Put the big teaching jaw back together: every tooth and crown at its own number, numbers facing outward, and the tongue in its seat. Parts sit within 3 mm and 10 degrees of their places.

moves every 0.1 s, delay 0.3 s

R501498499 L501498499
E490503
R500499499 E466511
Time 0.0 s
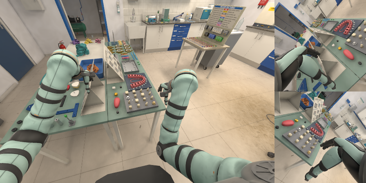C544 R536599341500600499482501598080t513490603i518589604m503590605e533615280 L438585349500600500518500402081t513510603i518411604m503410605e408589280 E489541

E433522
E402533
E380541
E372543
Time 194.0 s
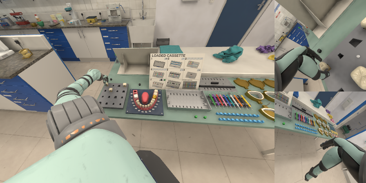C548 R616598248499600500578501562080t513490603i518589604m503590605e561613223 L422650416500600500490500400022t512485604i513436605m506464562e414586323 E552545

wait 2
Lt500497500i500502500
Lt500495500i500504500
Li500504500
Lt500495500i500504500
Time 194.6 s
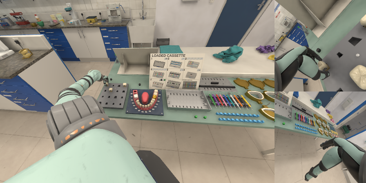C548 R616598248499600500578501562080t513490603i518589604m503590605e561613223 L421652416500600500490500400022t512485604i513436605m506464562e415586323 E552545

Lt500496500i500504500
Lt500496500i500504500
Lt500496500i500504500
Lt501500500i500501500
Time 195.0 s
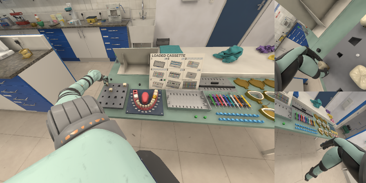C548 R616598248499600500578501562080t513490603i518589604m503590605e561613223 L421652416500600500490500400015t512479604i513441605m506464562e415586323 E552545

Lt501495499i501505499
Lt501490497i502510497m500500498
L500497499t501487496i502513496m500500497
L500493498501500500500
L500487498t501487497m500500497
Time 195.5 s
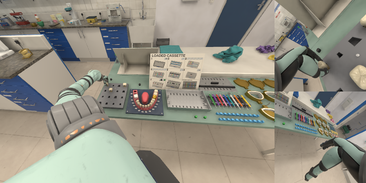C548 R616598249499600500578501562080t513490603i518589604m503590605e561613223 L421652416500600500490500400012t513478605i513443605m506464562e415586323 E552545

L499481498m500500497
L500475498500501500500
L502469497500505500500m500500497
L506467494500511500500t500492498i501508498
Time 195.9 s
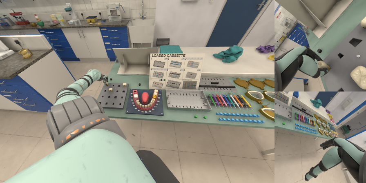C548 R616598248499600500578501562080t513490603i518589604m503590605e561613223 L421649416500600500490500400010t513476604i513444605m506464559e413585322 E552545

L517470487500515500500t500490497i501510498m500500497
L527475480500516500500t500489496i501511497m500499498
L533484475500517500500t501487496i501513496
L536494472499517499500i502513496m500499499
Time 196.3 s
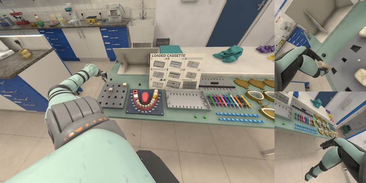C548 R616598248499600500578501562080t513490603i518589604m503590605e561613223 L422639415500600501484501401010t513476604i513444605m506464556e408579320 E552545

L537498472499517499500
L538498472500518499500e497506493
L538499472500518499500e499508494
L538499472499517499500
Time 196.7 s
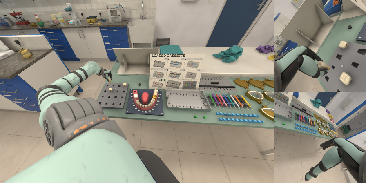C548 R616598249499600500578501562080t513490603i518589604m503590605e561613223 L437631405499600501458500409010t512476604i512444605m506463553e403575316 E552545

L538498472499517500500
L538498471500518500500
L538498472500517499500
L538499472499517499500
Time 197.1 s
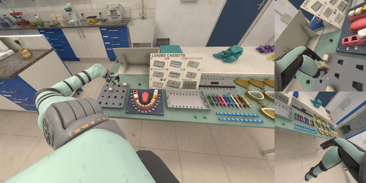C548 R616597249499600500578501562080t513490603i518589604m503590605e560613223 L453631393500600501436501424010t512476604i513444605m506463553e402577313 E552545

L538499472499518499500
L538499472500518499500
L538500472500517499500
L535503474499516500500e512508511
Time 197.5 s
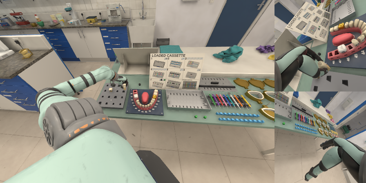C548 R616597249499600500578501562080t513490603i518589604m503590605e560613223 L470631381500600501418500443010t512476604i513444605m506463553e403577314 E552545

L526507481499513500500
L516509488500509499500
L507505493500505499500
Lt502492498i501508498
